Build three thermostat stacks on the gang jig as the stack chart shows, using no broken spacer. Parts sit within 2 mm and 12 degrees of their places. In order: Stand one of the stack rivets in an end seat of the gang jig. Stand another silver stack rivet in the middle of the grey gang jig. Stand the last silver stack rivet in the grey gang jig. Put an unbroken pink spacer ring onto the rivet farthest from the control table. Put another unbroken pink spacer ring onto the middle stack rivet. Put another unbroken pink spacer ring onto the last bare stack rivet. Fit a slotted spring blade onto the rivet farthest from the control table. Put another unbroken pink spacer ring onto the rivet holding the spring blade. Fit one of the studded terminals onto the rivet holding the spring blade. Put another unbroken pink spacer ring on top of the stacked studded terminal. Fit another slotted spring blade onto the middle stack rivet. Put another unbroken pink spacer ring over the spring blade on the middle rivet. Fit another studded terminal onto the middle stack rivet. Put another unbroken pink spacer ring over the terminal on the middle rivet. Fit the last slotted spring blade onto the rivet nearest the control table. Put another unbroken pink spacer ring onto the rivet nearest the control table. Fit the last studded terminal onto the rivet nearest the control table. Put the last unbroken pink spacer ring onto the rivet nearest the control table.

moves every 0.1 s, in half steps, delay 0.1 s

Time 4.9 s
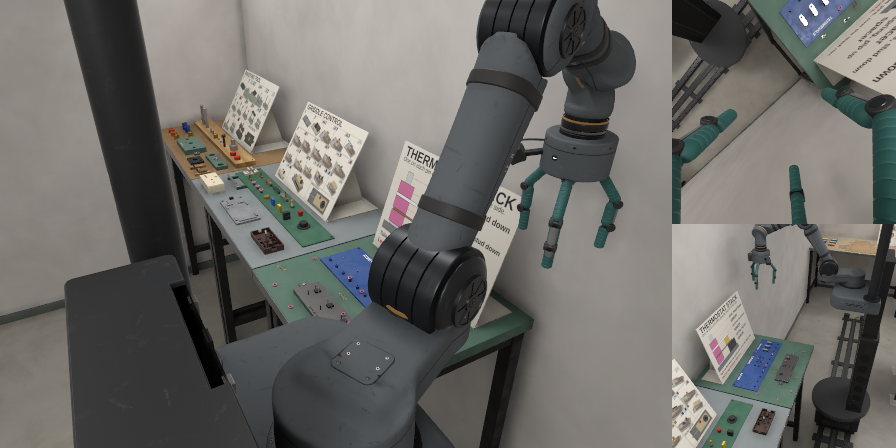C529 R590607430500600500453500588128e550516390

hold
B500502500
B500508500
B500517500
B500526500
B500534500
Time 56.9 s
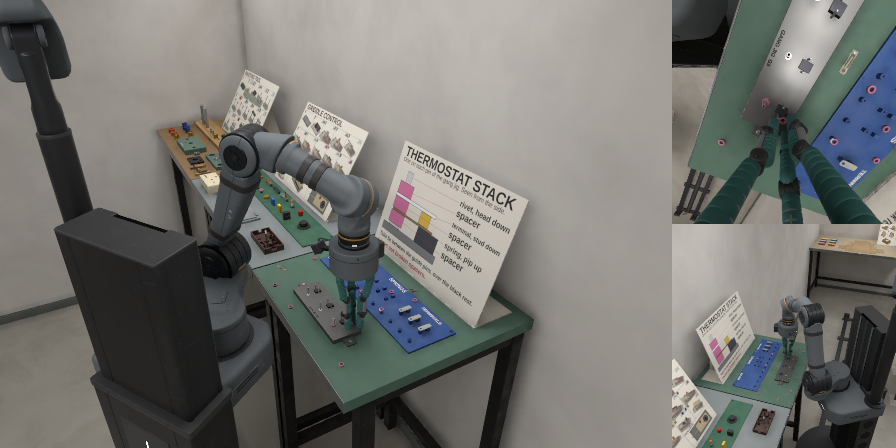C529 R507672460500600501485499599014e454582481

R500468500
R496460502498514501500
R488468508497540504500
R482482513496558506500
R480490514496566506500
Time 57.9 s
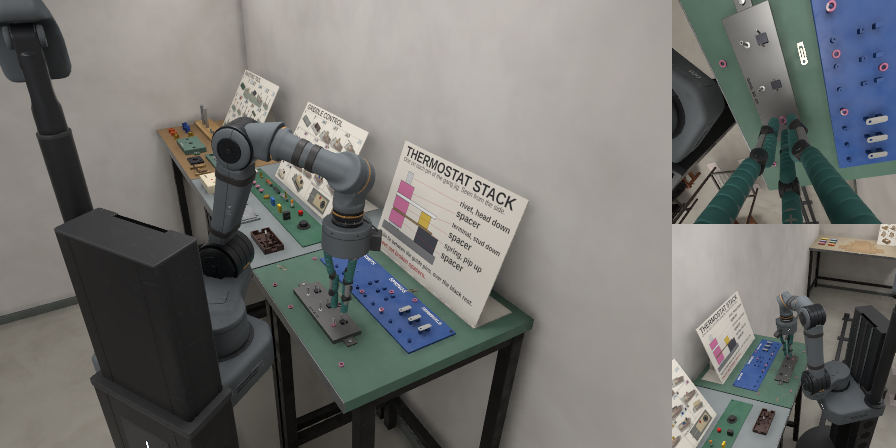C529 R500663464493600497558506581014e450580485

R480500514491570504500
R480500514488568503500
R480500514487568502500
R479502517487570502500
R478502515487570500500
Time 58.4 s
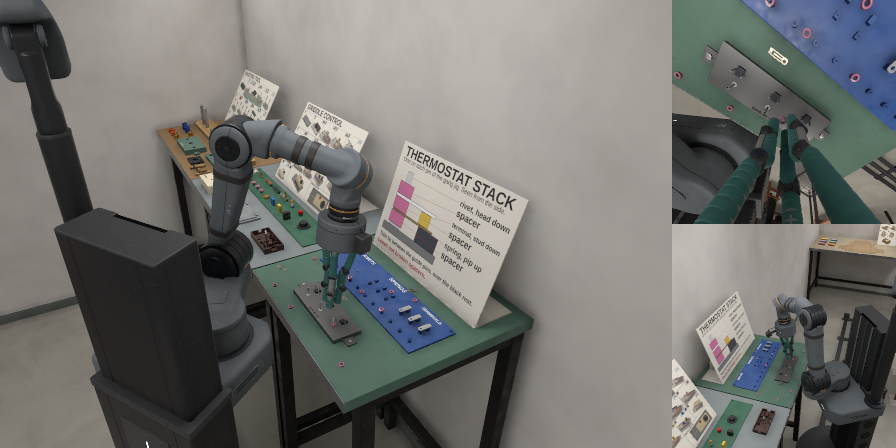C529 R494663469486599493596515523014e448579487

R480502514485568501500
R480502514485564501500
R484504512487558500500
R487504511488550499500
R488506508491540500500
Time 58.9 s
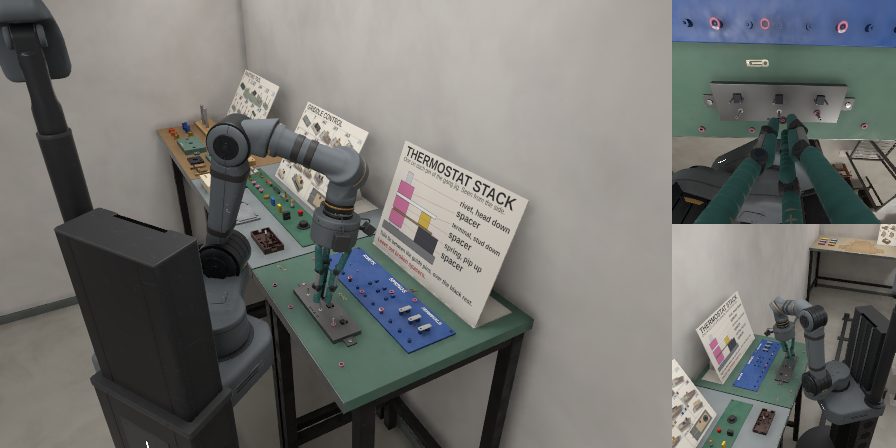C529 R489664472481598490594515468014e446579488

R492508506494528501500
R495508503496516500500
R498504501
R500500500500502500500
hold
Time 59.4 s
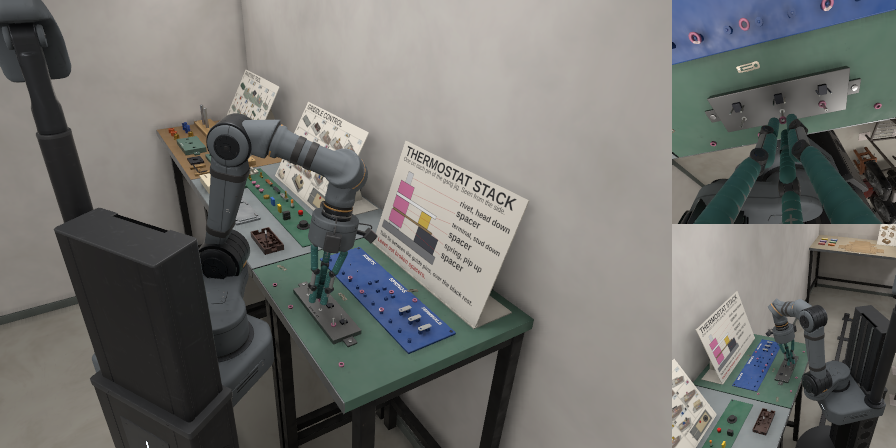C529 R487665473479597489584512447014e446579489

hold
R500504500
R500508500
R497506499
hold
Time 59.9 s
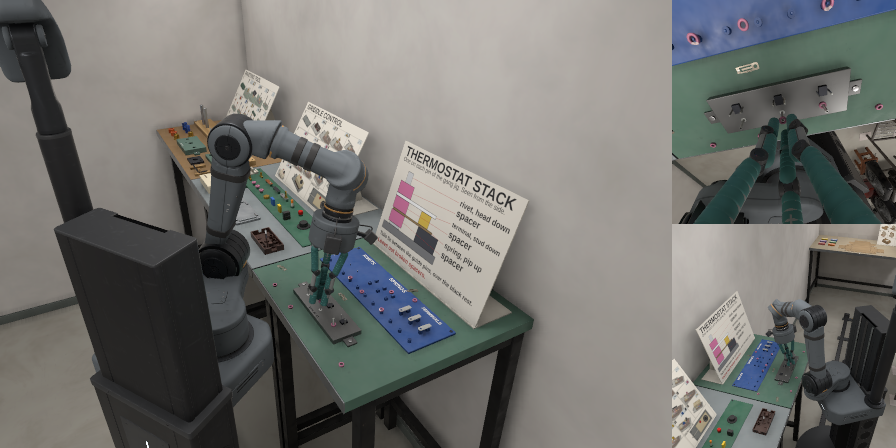C529 R487666473479597489584512447014e447579489

R495502498
R496502497499500498500
R497502499504500489500
R496502497509500482500
R496502497512500479500
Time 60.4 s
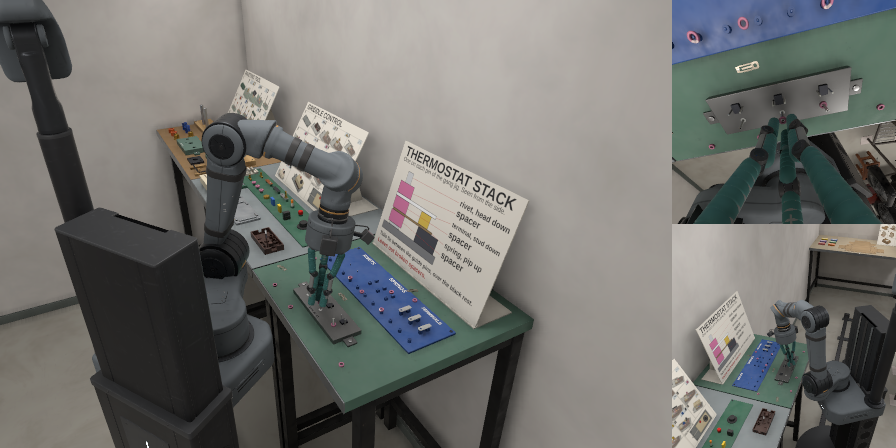C529 R487667473482598490584510447014e444579489

R497504499512500479500e447498497
R500504500509500482500
R500504500505500487500
R502502499503500492500
hold
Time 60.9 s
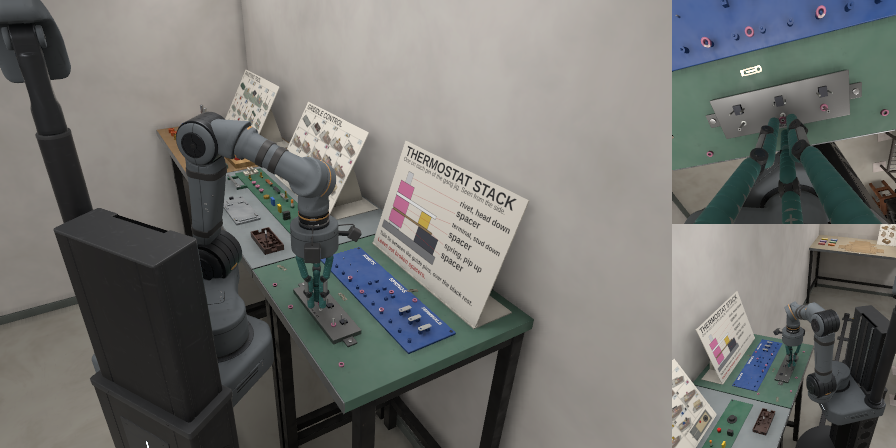C529 R486668473500600500585500447014e432578488

hold
hold
R501506502
R500512500
R500514500
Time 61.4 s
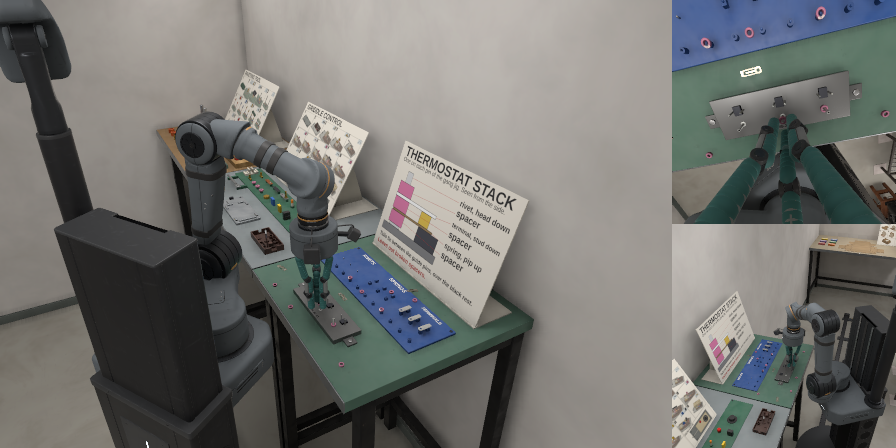C529 R486669473501600501585499447014e431578488

R500512500
R500510500
R498508501
hold
R500502500
